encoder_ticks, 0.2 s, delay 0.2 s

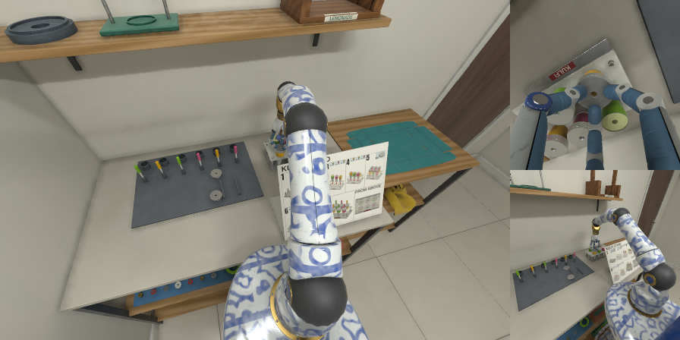R joints 11 53 -4 61 3 66 -45, 645 -138 127, 0 0 -100, 87 50 0, 23, tips 0 -20 147, 18 10 147, -16 9 147. Torso joints 593. Base. Head -14 50. Camera 15 133 763, 62 -15 -77, -23 -97 0
2177,2654,2004,2739,2085,2803,1536,23,0,-20,147,18,10,147,-16,9,147,593,0,0,2048,1894,2620

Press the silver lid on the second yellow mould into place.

2178,2677,2006,2738,2086,2783,1536,4,0,-12,147,11,6,147,-9,5,147,593,0,0,2048,1894,2620
